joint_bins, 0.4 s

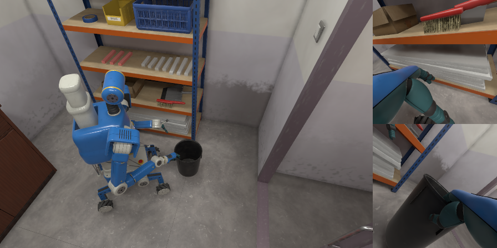R joints -24 18 -30 115 -14 -29 22, 399 -99 299, 36 11 -93, 89 26 37, 0, tips 17 50 122, 21 65 124, 4 62 124. L joints -9 13 -31 124 -31 -114 133, 378 215 363, 43 -3 -90, 25 -96 15, 96, tips 15 12 123, 21 -106 124, 4 -106 125. Torso joints 204. Base. Camera 218 -1023 1733, 20 66 -73, 95 -30 -1

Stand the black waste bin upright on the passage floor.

128 128 128 128 128 128 128 0 128 128 128 128 128 128 128 128 128 128 128 128 128 128 128 128 255 128 128 128 128 128 128 128 128 128 128 134 139 113
